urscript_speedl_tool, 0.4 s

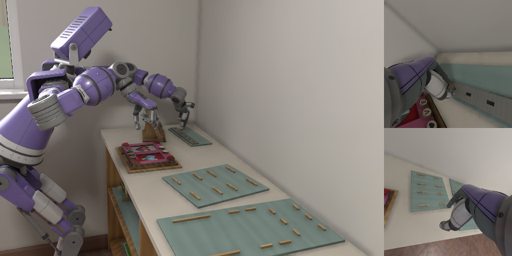R -153 408 1354, 0 100 0, 99 0 -11, 27, tips 15 18 125, 15 76 126, 6 43 74, -10 40 66. L -26 603 2031, -10 99 3, -30 0 -95, 12, tips 15 -27 125, 15 -64 126, 7 -44 71, -10 -40 63. Base. Camera 661, 1 29 96, 100 -4 0

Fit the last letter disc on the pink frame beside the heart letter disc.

speedl(in_tool([0.000, 0.000, 0.000, 0.00, 0.00, 0.00]), a=5) # right
rq_move(182) # right
set_thumb([0.000, 0.000, 0.000]) # right
set_index([0.000, 0.000, 0.000]) # right
set_middle([0.000, 0.000, 0.000]) # right
set_ring([0.000, 0.000, 0.000]) # right
speedl(in_tool([0.075, 0.192, -0.047, 0.02, 0.01, 0.13]), a=5) # left
rq_move(255) # left
set_thumb([0.000, 0.000, 0.000]) # left
set_index([0.000, 0.000, 0.000]) # left
set_middle([0.000, 0.000, 0.000]) # left
set_ring([0.000, 0.000, 0.000]) # left
set_base([0.000, 0.000, 0.000])
